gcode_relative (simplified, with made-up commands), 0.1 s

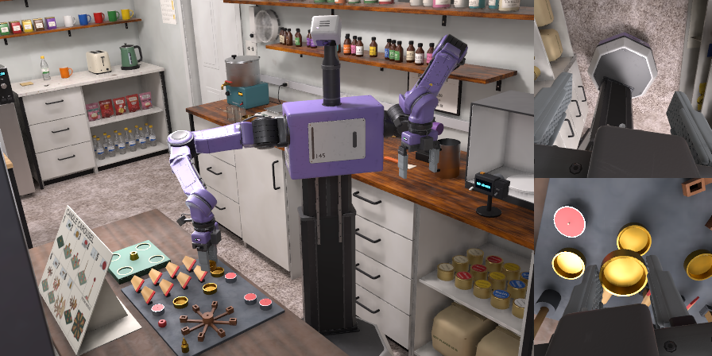R 403 -471 104, 0 1 -100, 91 -42 0, 44. L 424 182 357, 0 0 -100, 25 -97 0, 94. Base. Camera 1908 -370 987, -92 6 -38, 9 99 -7

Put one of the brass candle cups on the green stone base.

T1 G91 G1 X-9.9 Y-20.8 Z0.2 A0.0 B0.0 C0.0 S39.0
